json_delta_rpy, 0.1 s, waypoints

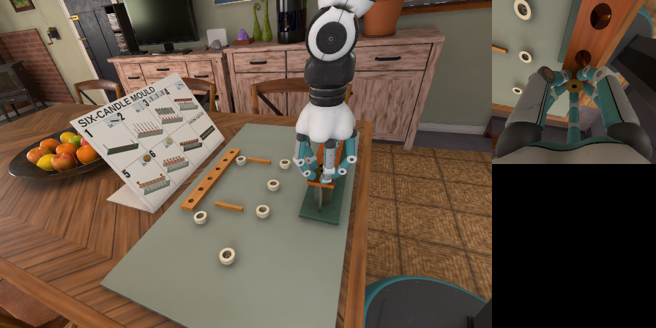R 405 121 145, 0 0 -100, -92 40 0, 27, tips 0 -20 148, 20 -7 147, 13 18 148, -13 18 148, -20 -7 147. Base. Camera 275 525 455, 52 -64 -56, -82 -56 -12

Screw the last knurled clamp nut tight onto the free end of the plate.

{"arm": {"position": {"x": 0.3, "y": -0.2, "z": -0.9}, "rotation": {"roll": 0.0, "pitch": 0.0, "yaw": -0.1}, "grip": 0.06, "thumb": {"thumb_x": 0.0, "thumb_y": 9.5, "thumb_z": -6.0}, "index": {"index_x": -11.4, "index_y": 4.1, "index_z": -6.8}, "middle": {"middle_x": -8.7, "middle_y": -11.3, "middle_z": -8.0}, "ring": {"ring_x": 9.0, "ring_y": -11.9, "ring_z": -8.0}, "little": {"little_x": 13.3, "little_y": 4.6, "little_z": -8.0}}, "base": {"forward": 0.5, "left": 0.0, "turn_left": 0.0}}
